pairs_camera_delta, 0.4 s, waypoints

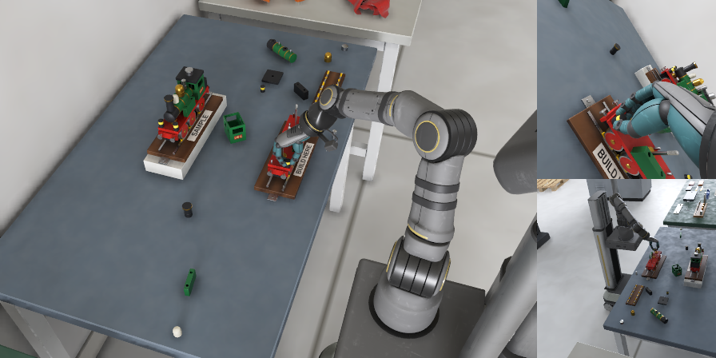R 49 -45 1356, 1 65 76, -100 -3 4, 5, tips 13 30 105, 20 48 105, 5 47 105. Base. Camera 1061, -1 -68 -74

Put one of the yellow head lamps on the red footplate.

position x=+0 y=+1 z=+0 rotation rx=-0.5 ry=+0.0 rz=+0.0 grip=+4 thumb thumb_x=+0 thumb_y=-2 thumb_z=+0 index index_x=+0 index_y=+3 index_z=+0 middle middle_x=+0 middle_y=+3 middle_z=+0 | base forward=+0 left=+0 turn_left=+0.0
